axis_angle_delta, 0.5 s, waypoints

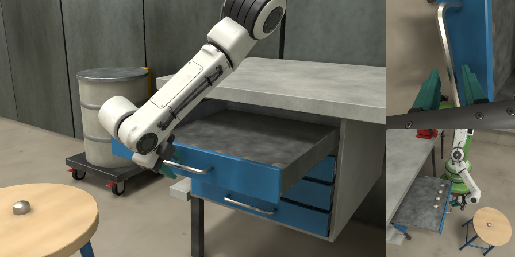R 693 24 34, 0 -71 -70, 0 -70 71, 36. Camera 115 715 410, 57 -76 -30, -80 -60 -1

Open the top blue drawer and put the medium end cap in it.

position: 0.8 5.6 3.6; rotation: 0.79 -0.05 0.61 5.5; gripper: 6.0
